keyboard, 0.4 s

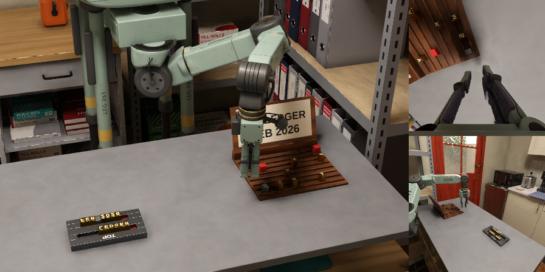R 113 901 1367, 0 100 0, -5 0 -100, 23. Base. Camera 998, 0 51 86, 100 0 0

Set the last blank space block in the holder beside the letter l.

> d42 f26 w20 q17
